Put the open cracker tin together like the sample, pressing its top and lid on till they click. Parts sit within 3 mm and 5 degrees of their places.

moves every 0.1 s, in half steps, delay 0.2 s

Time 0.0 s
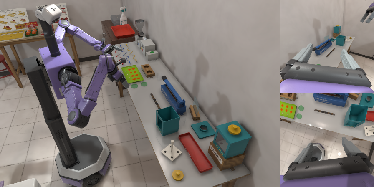C539 R466692514532590529567500426094e413693442 L447701632580507441441527424094e331659686

hold
B500500495
B500500483
B500500465
R500500496 L502500496 B500500448
B500500436
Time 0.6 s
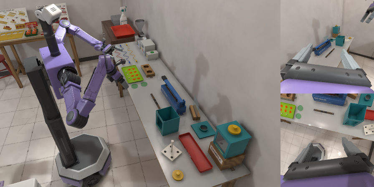C539 R465691509533590528564500423094e408693439 L450701628578507437438527426094e336659686

L502500495 B500500429
R499500497 B500500427
B500500429
B500500437
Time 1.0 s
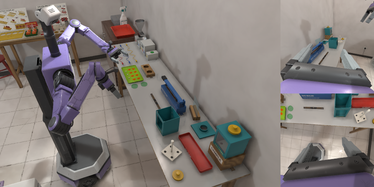C539 R454692486538590521548500412094e385693428 L463701605564507424425527439094e362660685

B500500449
B500500465
R501500503 L498500504 B500500482
R502500505 B505500499
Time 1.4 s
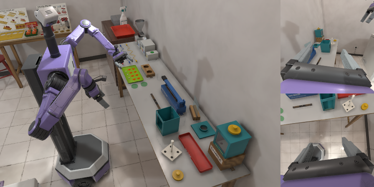C539 R442692470541590515534500406094e366693424 L469701586552507415417527451094e381660681

L499500506 B516500513
B531501524
R511502505 L509504504 B544501534
B555502541
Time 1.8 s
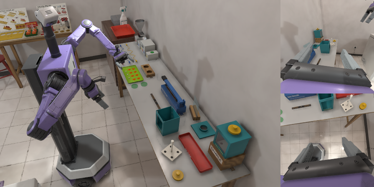C539 R448691473541590516536500407094e374693425 L472700590554507416418528449094e384659682

L507504503 B562503546
R503500503 B567503550
L498500504 B568503549
L498500504 B566503547
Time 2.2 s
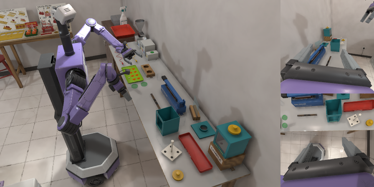C539 R483692492538590521548500412094e414693434 L491701611564507424425527439094e391659691

B560503544
B551502537
B540501528
B526501519
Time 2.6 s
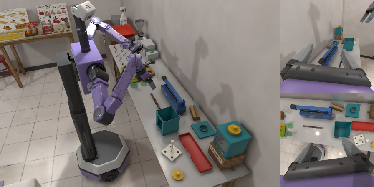C539 R515692516535590525558500419094e453692449 L508701635573507432433527431094e397659700

R492498494 L493494495 B512500510
R492498492 L494496493
hold
hold
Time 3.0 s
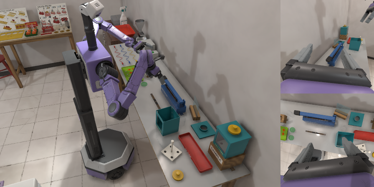C539 R522692522534590527561500421094e463693454 L512701641575507435436527428094e399659703

L502500501
hold
R501500503
hold
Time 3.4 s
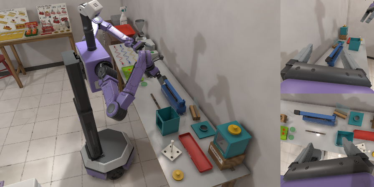C539 R522692522534590527561500421094e463693453 L511701641576507435436527428094e399659703

hold
hold
hold
hold
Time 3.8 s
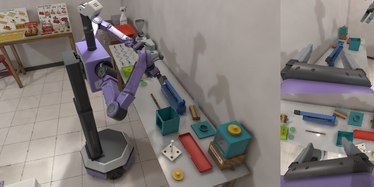C539 R521692522534590527561500421094e463693453 L511700640576507435436527428094e399659703

R500508500e500508500 L500508500e500508500
R498524499e500524500 L498524499e500524500
R500544500e498544499 L500544500e500542500
R500556500e498554499 L500558500e502554501
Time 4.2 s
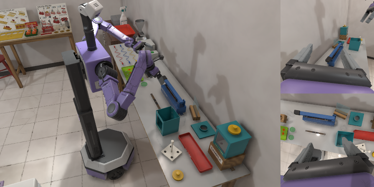C539 R521693522534590527561500421094e463694453 L511702641576507435436527428094e399661703

R502560501e497558501 L502560501e502558501
R500554500e498554499 L500554500e500554500
R500540500e504544500 L500538500e496544498
hold
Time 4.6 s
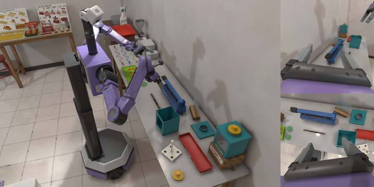C539 R522703522534590527561500421094e462704453 L511712641576507435436527428094e400671703

hold
hold
hold
hold
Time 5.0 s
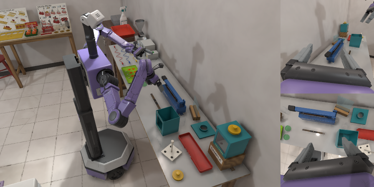C539 R522706522534590527561500421094e463707453 L511715641576507435436527428094e399674703

R500502496500502500460
R507512475500508500460
R514524447499518502475
R524536415499530502500
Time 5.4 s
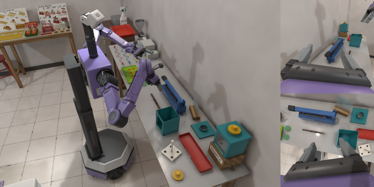C539 R522706521535590526560500420054e462708453 L511715641576507435436527428094e399674703

R527544392498538504500
R530548380498542504500
R532550377496542505500
R532550377497542503500
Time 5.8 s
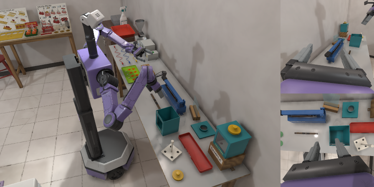C539 R526713504538591519543501410051e453715453 L511715641576507435436527428094e399674703

R532552377497542503500
R532552377498542504500
R532552377498544504500e488528512
R531554378498544504500e494528513
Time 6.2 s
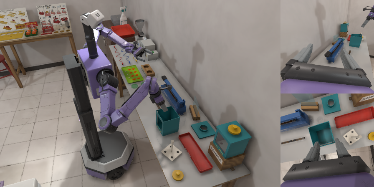C539 R532723482539592508518501402051e446720455 L511715641576507435436527428094e399674703

R530556380498544504500e499526513
R530558382498542504500e504520511
R529558384498542504500e509516508
R524552399498536504500e513512506
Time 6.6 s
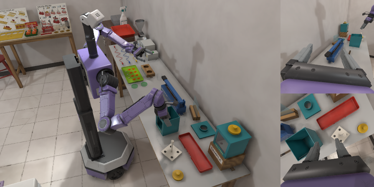C539 R537733461537593498492501400051e446725457 L511715641576507435436527428094e399673703

R519540421499528502500
R512524453498518499500
R507508479498508499500
hold
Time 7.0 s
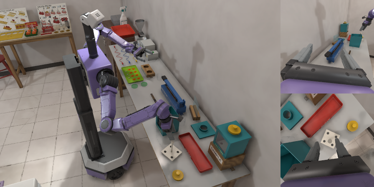C539 R541741445534594491473501404051e448726457 L511715640576507435436527428094e399674703

hold
hold
R499520502
R501542503
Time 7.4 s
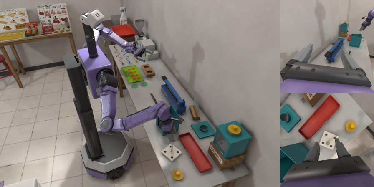C539 R541741445534594490473500404051e448726457 L511715641576507435436527428094e399674703

R501558503
R502558501e488530517
R500550500
R500538500
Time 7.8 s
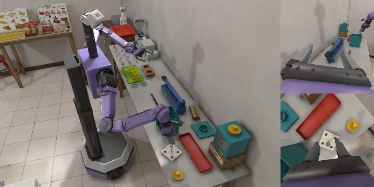C539 R541749445534594490473500404051e446730459 L511715641576507435436527428094e399674703

R500522500
hold
hold
hold
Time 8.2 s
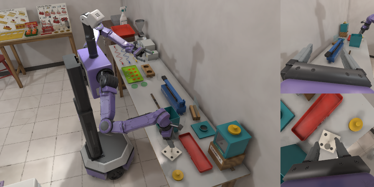C539 R542754445534594490473500404051e445732461 L511715641576507435436527428094e399674703

R500500500500500500460
R498500499500500500460
R498500499500500500466
hold
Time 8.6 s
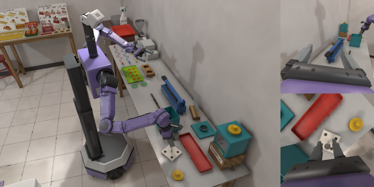C539 R541754445534594490473500404017e445732461 L511715641576507435436527428094e399674703

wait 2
R500494500
R499472502
R501444503e512480488
R499412506500504500500e520464480
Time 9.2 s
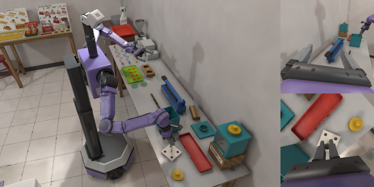C539 R541754445534594490473500404016e445732460 L511715641576507435436527428094e399674703

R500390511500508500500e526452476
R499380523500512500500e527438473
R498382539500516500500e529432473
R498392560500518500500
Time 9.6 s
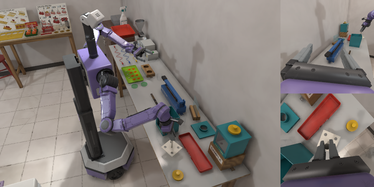C539 R541738446534594489470500405016e449724456 L511715640576507435436527428094e399674703

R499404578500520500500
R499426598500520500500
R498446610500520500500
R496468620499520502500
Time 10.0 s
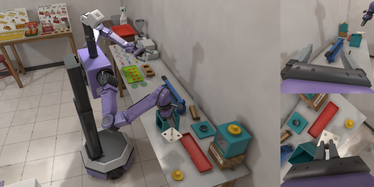C539 R541719457533593486459500409016e454711453 L511715640576507435436527428094e399674703

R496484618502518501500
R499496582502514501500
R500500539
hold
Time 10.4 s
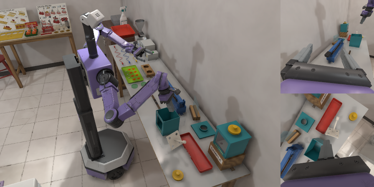C539 R540714478530593481449500414000e460702452 L511715641576507435436527428094e399674703

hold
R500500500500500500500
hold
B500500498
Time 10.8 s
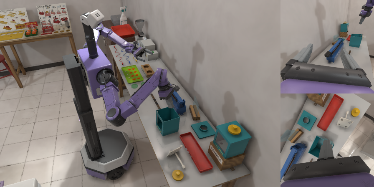C539 R540714480530594481447500415000e461702452 L511715640576507435436527428094e399674703

B500500491
R499500497 B500500480
B500500466
R498500495 L502500496 B500500454
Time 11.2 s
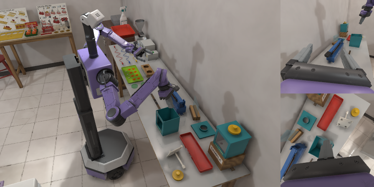C539 R539714479530593480446499416000e458702451 L512715639575507434435527429094e402674703

B500500443
B500500435
R498500499 B500500427
L499498497 B500500421
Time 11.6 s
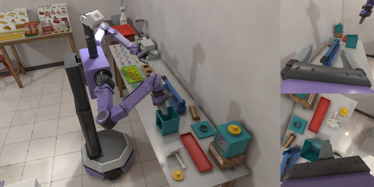C539 R526714461527594477435500424000e440702444 L520715624565507424426527439094e422674701

R498500499 B500500417
R499500497 B500500416
L500500500 B500500417
B500500419
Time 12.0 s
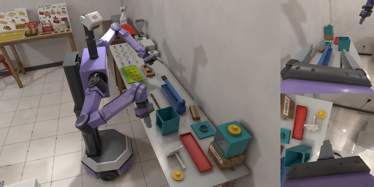C539 R498714436521594471420500440000e410702438 L529715596547507412414527456094e451674693

B500500423
B500500429
B500500437
R501500503 B500500447
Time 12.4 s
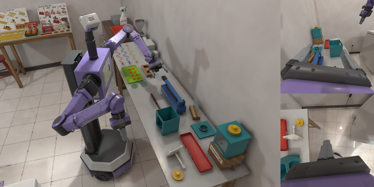C539 R466714418514594468409500459000e381702440 L532715567526507404407527477094e477674680

B500500458
L500500504 B499500471
B499500483
R504498502 L500500504
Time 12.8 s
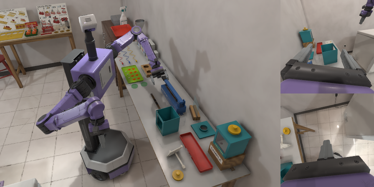C539 R444714410510594466404500473000e365702443 L530715548512507401404527490094e490674669

hold
hold
hold
hold
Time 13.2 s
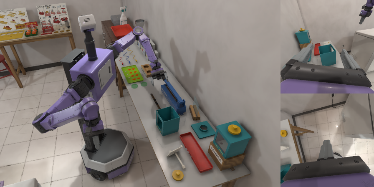C539 R441714410509594466403500475000e364702444 L529715546510507401404527492094e490674669

hold
R526512505504498495532 L494480499500500500460
R556528511511498490500 L490462498500500500460
R591544516519496482500 L485450495500500500469
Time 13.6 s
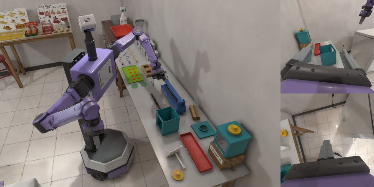C539 R441714410509594466403500474000e364702443 L529715546511507401404527492094e490673669

R609552519523494477500 L485454494
R622556520526494476500 L489468495
R627558525526494476500
R629558526526494474500
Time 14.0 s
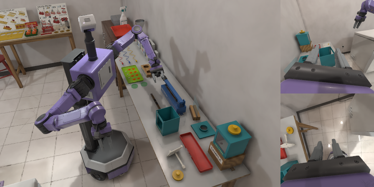C539 R457721412519595477405513473032e371699440 L527707546511507401404527492052e487670670

R629556526526492474500
R627554523526494474500
R627554523526494474500
R627556525526494474500
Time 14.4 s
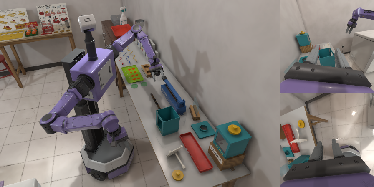C539 R479732417533594493409530473032e382694436 L526706546511507401404527492052e487670671

R627556525528494475500
R627556525528494475500
R627556523528494475500
R626556522528494475500
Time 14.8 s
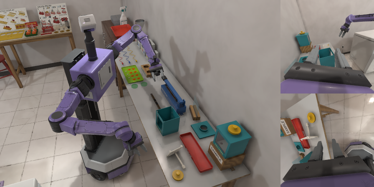C539 R501741421545589511415546476032e397689434 L526706546511507401404527492052e487670671

R623558523528494475500e610528513
R621560522528496475500e614548524 Le501500498
R615564522527496477500e616566533
R597560518524496480500
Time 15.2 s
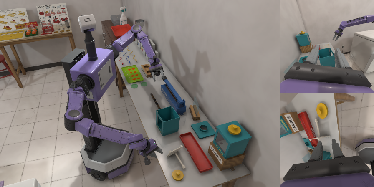C539 R523751425556578527423561482032e417692436 L526706546511507401404527492052e487670671

R572554514520498485500
R542534509513498490500
hold
hold
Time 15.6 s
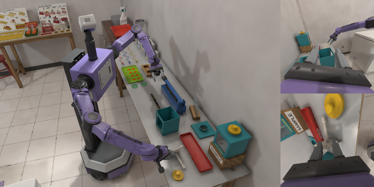C539 R540762428563567539430571490032e434703443 L526706546511507401404527492052e487670671

R500500500
hold
hold
hold
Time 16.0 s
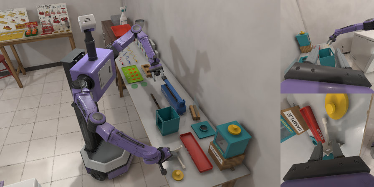C539 R541763428564566540431572491032e435704444 L526706546511507401404527492052e487670670

L503498499502498501500
L512498497504494502500
L527496492508490506500
L544494489511482509500
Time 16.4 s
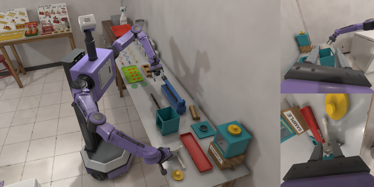C539 R541763428564566540431572491032e435704444 L527706545511508401404527491052e487670670

L558490486517476512500
L567486486520470515500
L571482487523466521500
L569478487526462526500
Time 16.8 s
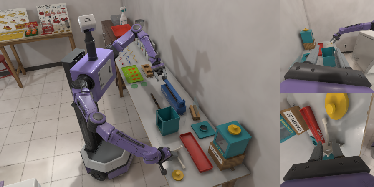C539 R541763428564566540431572491032e435704444 L535705543521516404404522482052e489667667

L562474488527460529500e510476467
L552468492527458534500e511480465
L535468495529458539500e510478463
L512464497529460543500e508470458
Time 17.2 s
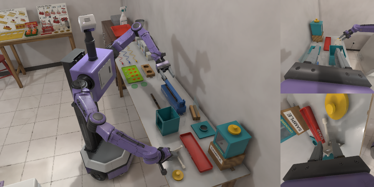C539 R541763428564566540431572491032e435704444 L546701541538535414408511464052e490662661

L487466494528464547500e507466455
L464464493526466551500e505468454
L441460490522470555500e503470453
L420442483513474565500e504474451
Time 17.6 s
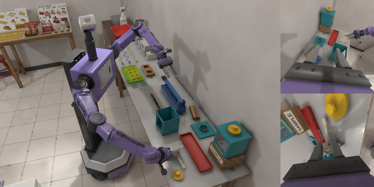C539 R541763428564566540431572491032e435704444 L548695540543559432418495443052e492657653

L409412469497480577500e507480455
L419384456475484578500e509492465
L446372453458488571500e510502476
L478378460451490557500e512510488
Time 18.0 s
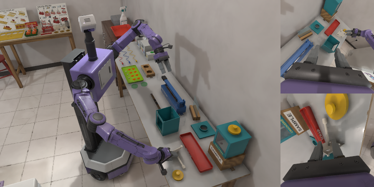C539 R541763428564566540431572491032e435704444 L534683536524577441435468431052e493653646

L501392472455492544500e511512494
L510414482462494532500e510512498
L510440491472496520500e506508501
L507468494
